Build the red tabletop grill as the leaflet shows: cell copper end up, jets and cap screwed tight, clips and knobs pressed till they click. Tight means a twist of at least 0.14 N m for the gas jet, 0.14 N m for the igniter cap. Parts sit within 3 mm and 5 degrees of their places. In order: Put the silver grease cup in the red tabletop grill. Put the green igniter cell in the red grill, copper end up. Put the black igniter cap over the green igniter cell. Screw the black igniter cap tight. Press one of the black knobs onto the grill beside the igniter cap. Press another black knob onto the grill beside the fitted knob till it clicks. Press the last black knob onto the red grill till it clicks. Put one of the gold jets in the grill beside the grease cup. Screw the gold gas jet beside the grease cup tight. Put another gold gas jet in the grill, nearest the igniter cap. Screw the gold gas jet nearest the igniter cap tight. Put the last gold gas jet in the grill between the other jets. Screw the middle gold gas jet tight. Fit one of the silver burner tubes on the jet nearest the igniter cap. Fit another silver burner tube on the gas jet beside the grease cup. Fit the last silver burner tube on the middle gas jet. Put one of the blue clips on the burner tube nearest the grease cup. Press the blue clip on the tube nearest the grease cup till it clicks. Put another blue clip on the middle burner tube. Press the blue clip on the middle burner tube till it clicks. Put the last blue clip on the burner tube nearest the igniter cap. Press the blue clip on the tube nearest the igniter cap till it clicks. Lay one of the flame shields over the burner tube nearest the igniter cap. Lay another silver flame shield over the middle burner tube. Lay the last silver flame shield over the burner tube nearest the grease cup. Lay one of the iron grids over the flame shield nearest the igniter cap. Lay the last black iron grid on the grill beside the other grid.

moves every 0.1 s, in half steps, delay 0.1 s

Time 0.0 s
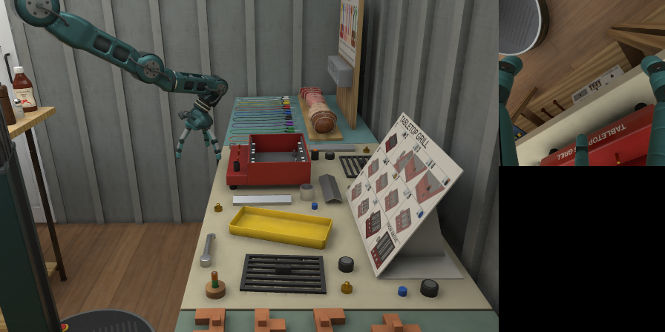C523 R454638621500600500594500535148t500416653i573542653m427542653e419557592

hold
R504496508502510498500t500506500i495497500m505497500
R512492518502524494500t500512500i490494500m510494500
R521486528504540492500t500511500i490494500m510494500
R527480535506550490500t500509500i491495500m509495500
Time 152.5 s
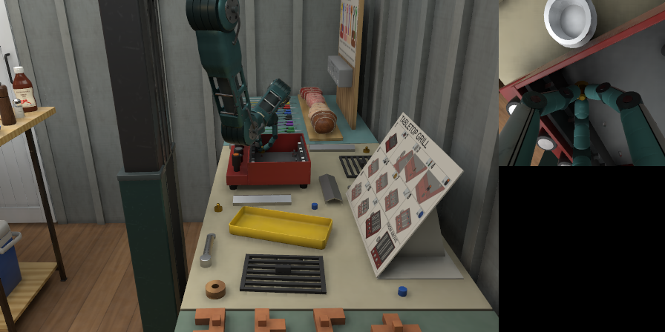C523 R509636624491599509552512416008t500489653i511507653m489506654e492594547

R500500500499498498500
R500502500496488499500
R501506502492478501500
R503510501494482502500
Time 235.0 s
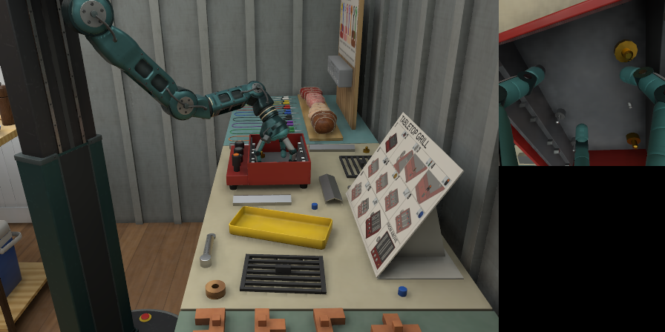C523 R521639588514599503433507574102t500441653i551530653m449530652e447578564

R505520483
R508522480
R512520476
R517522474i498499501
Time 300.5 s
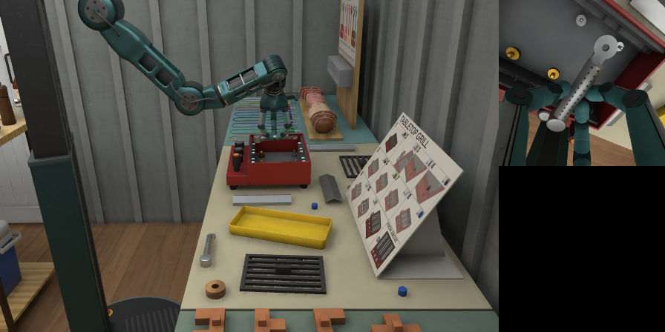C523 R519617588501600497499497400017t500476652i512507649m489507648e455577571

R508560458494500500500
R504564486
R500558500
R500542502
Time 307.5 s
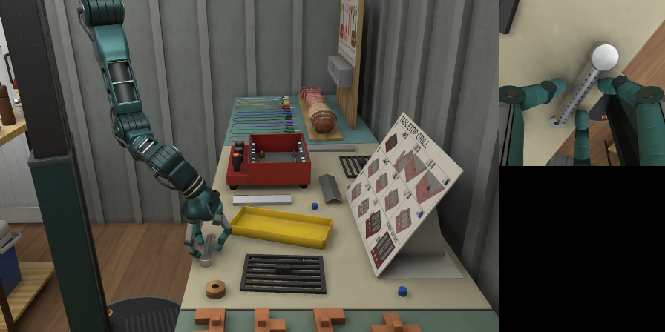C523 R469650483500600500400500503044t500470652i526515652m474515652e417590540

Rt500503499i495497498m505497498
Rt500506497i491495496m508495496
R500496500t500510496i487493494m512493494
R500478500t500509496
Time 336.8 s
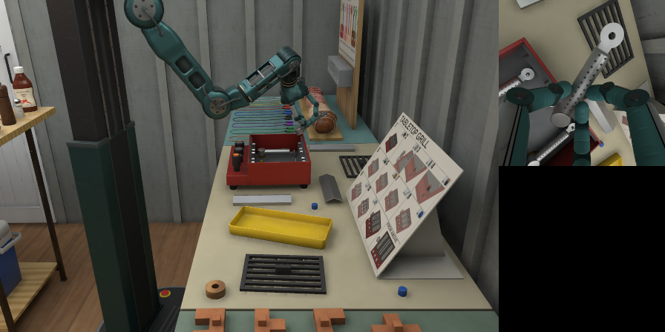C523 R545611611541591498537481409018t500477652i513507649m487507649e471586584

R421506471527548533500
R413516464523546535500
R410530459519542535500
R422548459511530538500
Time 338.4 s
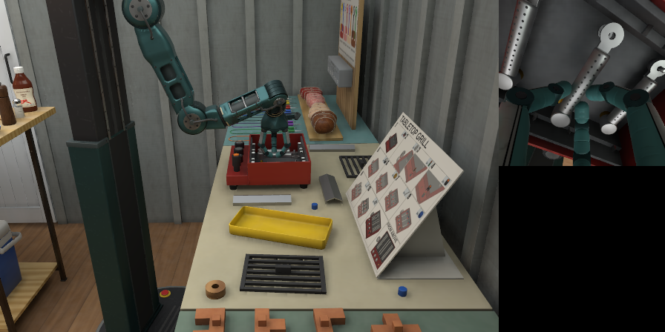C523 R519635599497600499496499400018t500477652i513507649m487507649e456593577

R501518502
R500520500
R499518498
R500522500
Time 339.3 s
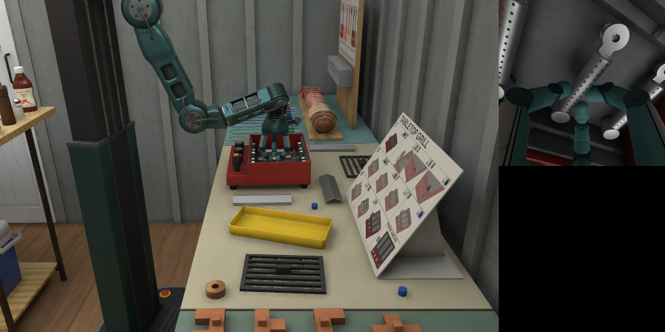C523 R518639599496600497496497400017t500477652i512507648m488507649e456593578

R507512503
R504512507i497498500m504498498
R502510506
R498510504
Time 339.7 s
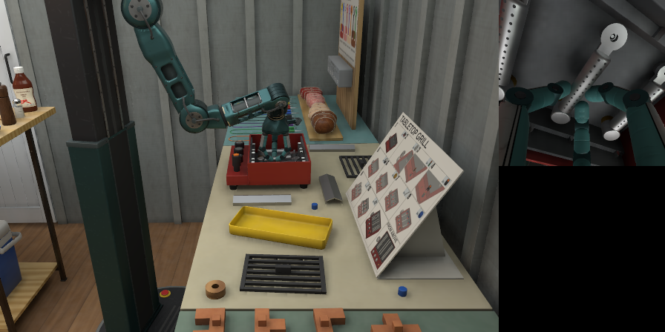C523 R519640600496600496496496400018t500476652i512507649m488507649e456593578

R497500499i496498497
R495500496
R497500495
R500500493
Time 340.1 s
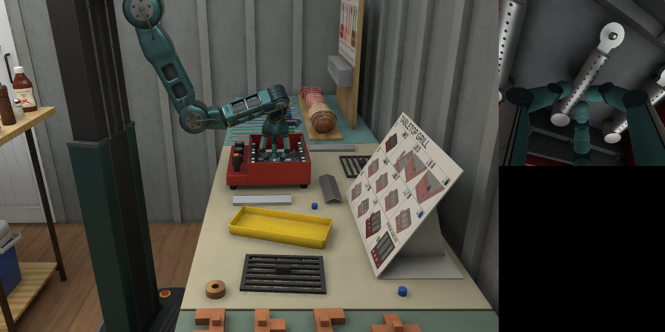C523 R518640600496600496496496400017t500476652i511507648m488507649e456593578

R503500493
R504500495500502500500
R506500498
R506500501
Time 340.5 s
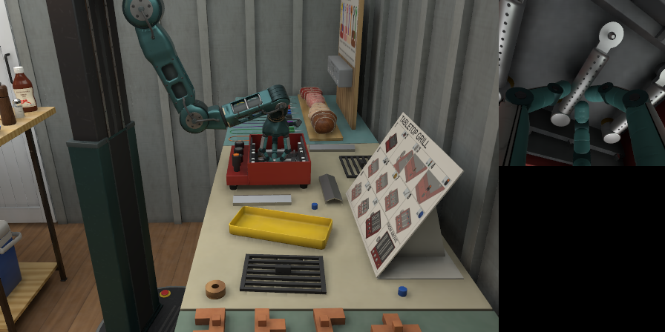C523 R519640600495600497496497400017t500476652i511506648m488507649e456593578

R503500501
R500500500
hold
hold
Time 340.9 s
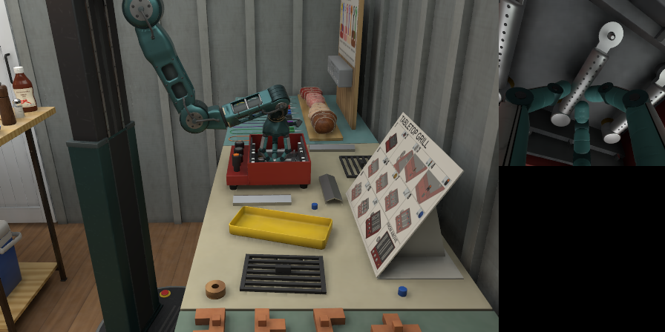C523 R519640600495600497496497400017t500476652i511506648m488507649e456593578

Rt500506498i499499500m502499499
R500500500t500501500i499500500m500500501
Rt500499500i501501500m499501500
Rt500498500i502501500m498501500
Ri503502500m497502500
Rt500498499i503502500m497502500
Rt500497499i503502500m496502500
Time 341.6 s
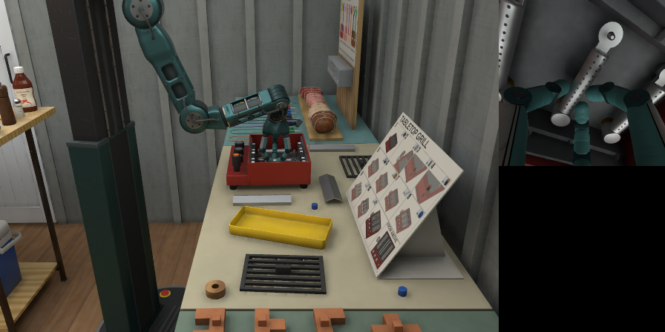C523 R519640600495600497495497400021t500473653i513507648m487508649e456593578

Rt500498500i505503501m495503501
Ri507504503m493504502
Ri507504504m493504503
Ri506503503
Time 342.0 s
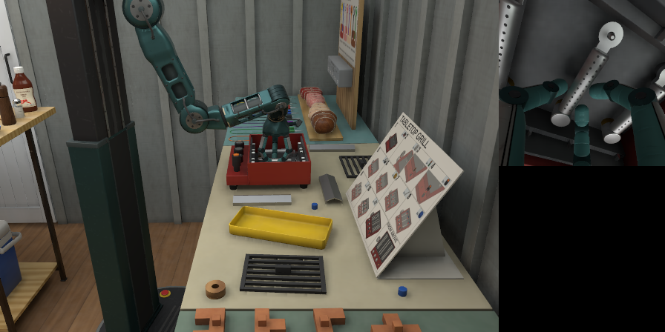C523 R519640600495600497495496400033t500471653i519511650m480511650e456593578

R501500504m497502502
R499488506i502501501m498501501
R499466503
R501440502i501501500
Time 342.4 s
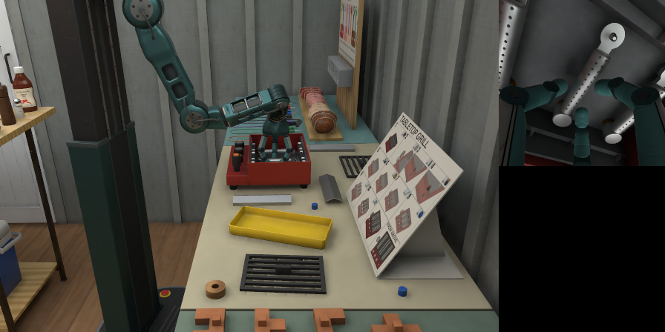C523 R519640600495600497496496400039t500471653i523514652m476514652e456593578

R501418502
R508414523502504496500
R524426561503512491500
R535450595503516491500
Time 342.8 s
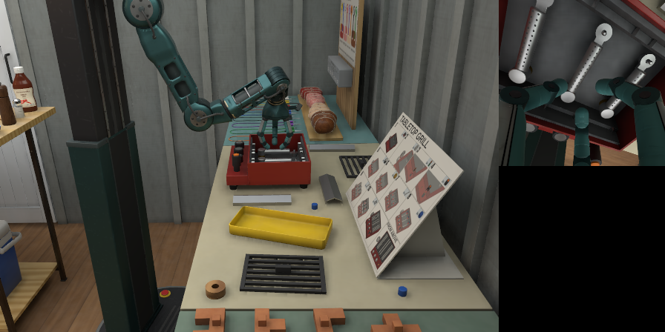C523 R520622604498600498493498400040t500471653i524514652m476514652e461591580

R540472613503512493500
R539490619501508494500
R537500620501506494500
R534512619502506496500
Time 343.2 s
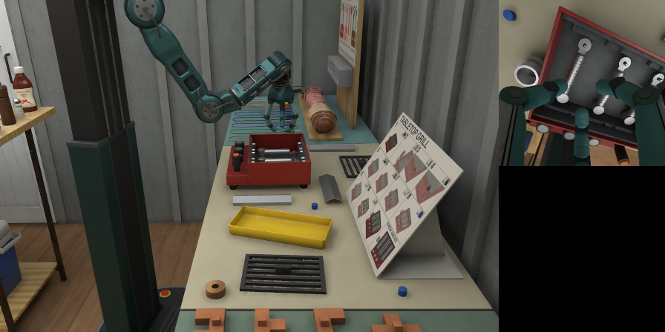C523 R528617627503600499485499401040t500471653i524514652m476514652e468586591

R532526616502508499500
R527542609502510499500
R522556598503510501500
R516562578502510503500
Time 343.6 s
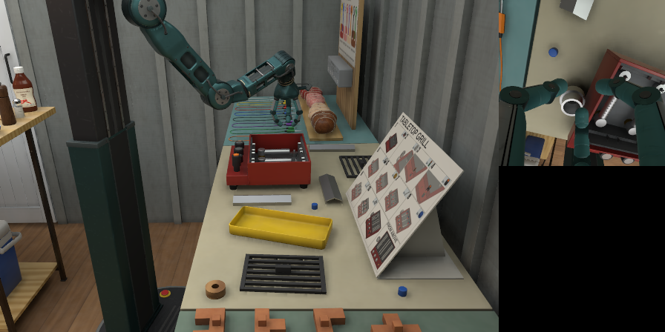C523 R534622648503600499480499402040t500471653i524514652m476514652e473580600

R512560554502512503500
R507554532
R503548512502504499500
R501534502502502499500
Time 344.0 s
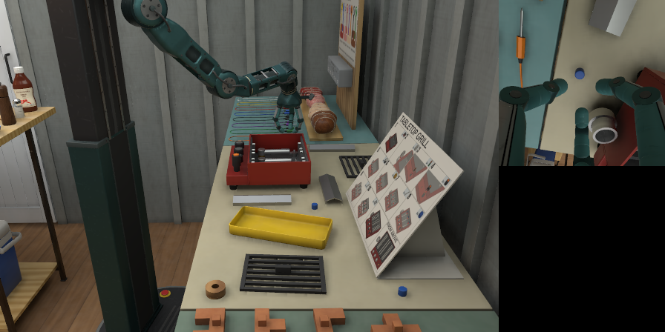C523 R537635661500600499473499404040t500471653i524514652m476514652e477574608

R501516497
hold
hold
R500500500
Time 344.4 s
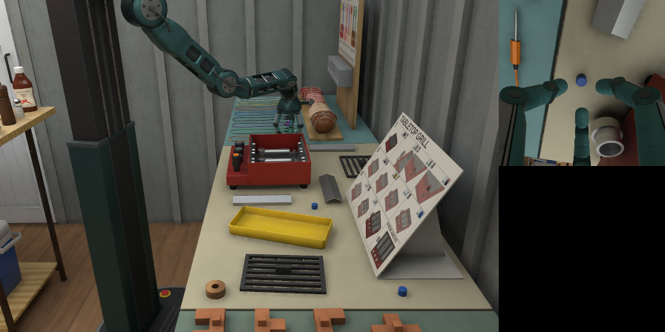C523 R537638661500600500472500404040t500471653i524514652m476514652e477574608

R500512500t500506500i496498500m504498500
R497534499
R497546499501502502500t500505500m504498500
R498540501t500503499i498499499m503498499
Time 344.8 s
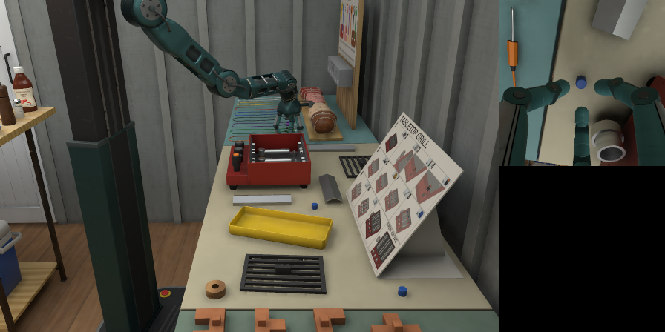C523 R536643661500600500472500404033t500476653i522512652m479512652e478573609

R500528500500500500500t500506498i493496498m507496497
R500522500t500501500i499500500m501499500
R500514500t500503499i496498499m504498499
Rt500497501i502501502m497502502
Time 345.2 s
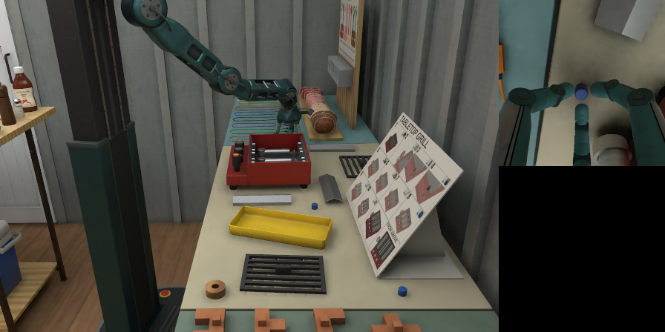C523 R536649661500600500472500404024t500480652i518510651m483510651e479571610

hold
Ri502501501
hold
Rt500505500i495497500m505497500
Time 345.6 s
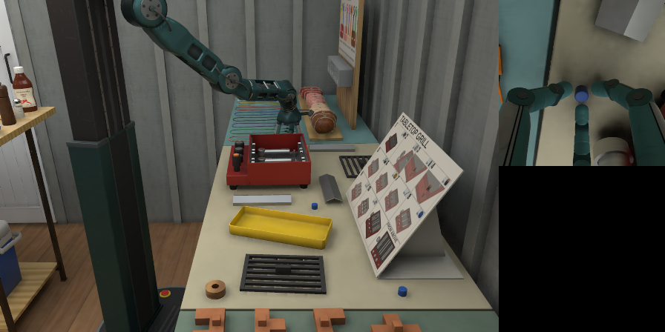C523 R536649661500600500472500404028t500478652i519511653m481511653e479571610

Ri496497500m505497500
Rt500505500i495497500m505497500
Rt500505500i495497500m505497500
Rt500505500i495497500m505497500
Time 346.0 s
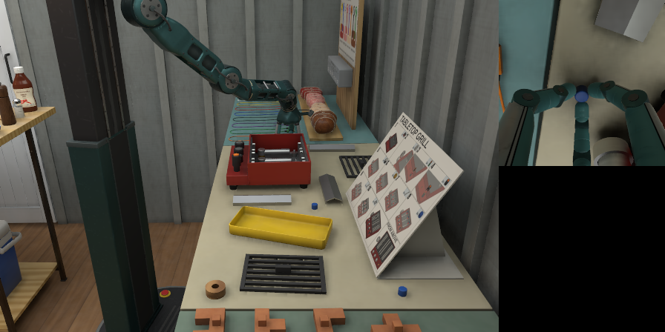C523 R536649661500600500472500404018t500483652i515509653m485508653e479571610

Rt500501500i499500500m503498500
Rt500503498i495497497m505497497
Rt500506496i491495494m509495494
Rt500509496i488493493m512493493
Rt500509496
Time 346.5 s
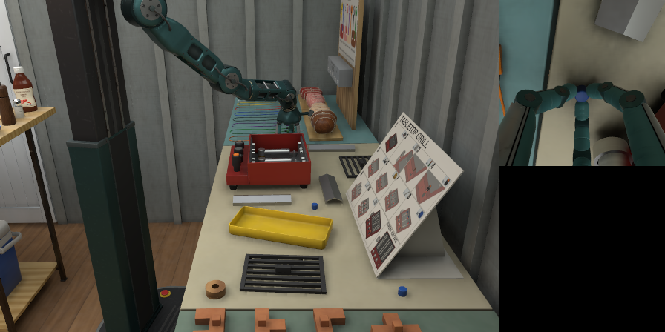C523 R536649661500600500472500404014t500484652i513508653m487507653e479571610

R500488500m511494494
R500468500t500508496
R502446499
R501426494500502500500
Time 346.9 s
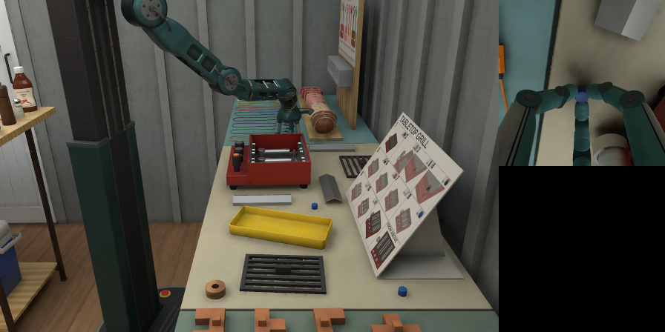C523 R536646661500600500472500404013t500485652i513507652m487507653e478572609

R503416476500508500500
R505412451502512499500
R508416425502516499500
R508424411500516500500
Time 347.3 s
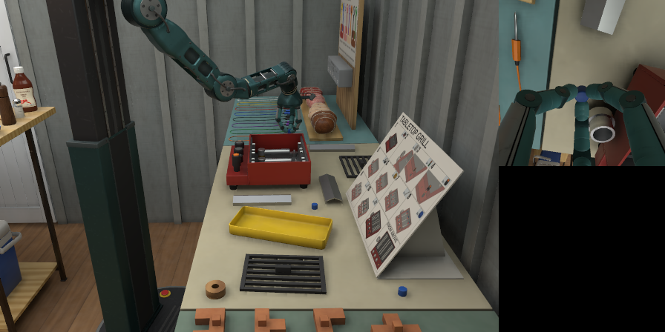C523 R537630657501600501467501406013t500485652i513507652m487507653e475577605

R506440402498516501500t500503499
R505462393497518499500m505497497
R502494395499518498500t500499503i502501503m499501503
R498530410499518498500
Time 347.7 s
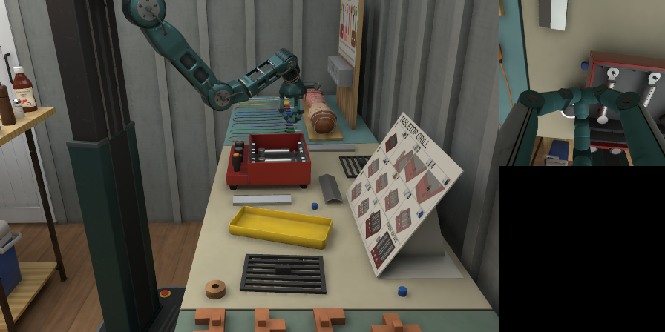C523 R538617637502600501456502410000t500491650i507504649m493504649e473582595

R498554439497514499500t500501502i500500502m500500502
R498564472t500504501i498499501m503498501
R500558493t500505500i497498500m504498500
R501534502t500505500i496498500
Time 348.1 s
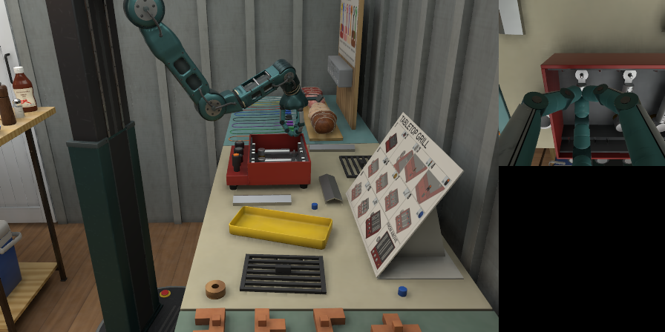C523 R538627623503600500448501415001t500492653i508505653m493504653e466587588

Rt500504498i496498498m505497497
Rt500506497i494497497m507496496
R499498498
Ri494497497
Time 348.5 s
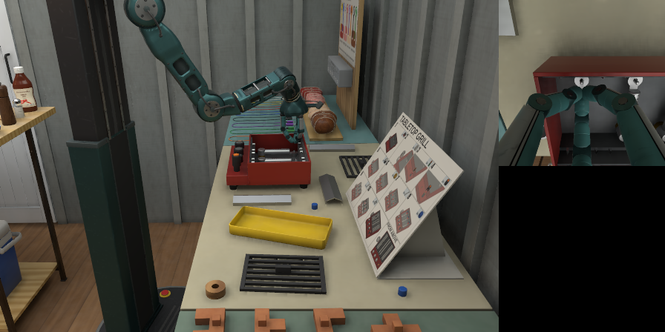C523 R538630623503600500448501415000t500493653i507504653m493504653e466588588

hold
R500498500
R500480500t500499499i500500499m501500499
R500458500500498500500t500485500i512507500m488507500
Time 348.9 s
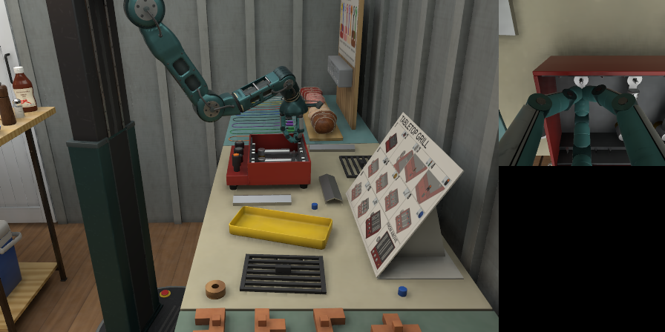C523 R538630623503600500448501415000t500493653i507504653m493504653e466588588

R501444504500488500500t500475500i520512500m479512499
R499444510498476501500t500477500i520512500m479512500
R500460524498458504500t500487499
R498480540498442504500
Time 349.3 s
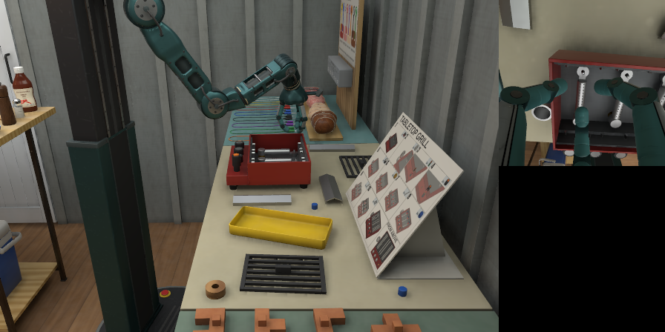C523 R538618626503600499463500407047t500467653i527515653m473516653e472584590

R496494551499436503500
R493498558499434503500
R491500559499434503500
R490500557499436503500
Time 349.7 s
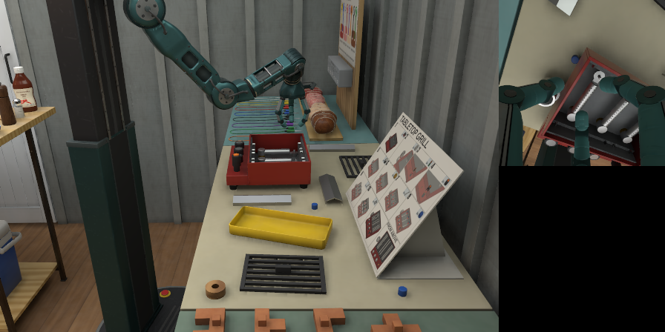C523 R537617636501600499504499400051t500467652i529517652m471517653e477579594

R489502555501436502500
R489502555501436502500
R490504550501438502500
R490504543501442502500
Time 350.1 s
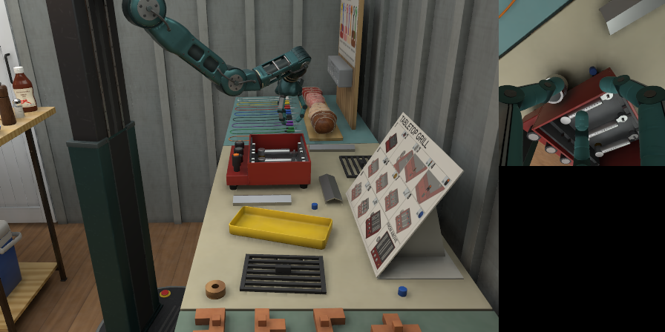C523 R534618648500600499553499415051t500467652i529517652m471517653e485568604

R491510530503452501500
R494516516502462499500
R496526505500478500500
R500532500
